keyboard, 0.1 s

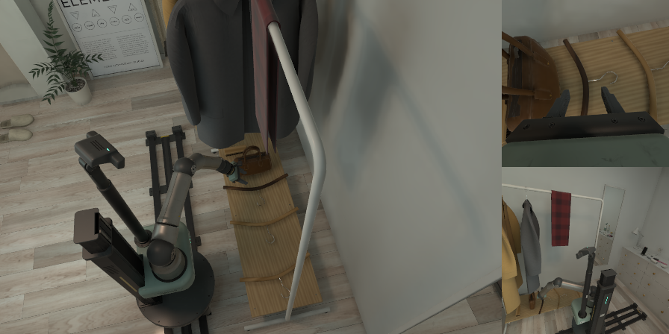R -107 1926 1127, 60 80 6, 11 -1 -99, 60. Base. Camera 2085, -3 85 53, 100 4 0

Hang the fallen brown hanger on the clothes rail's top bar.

> a1 f1 w1
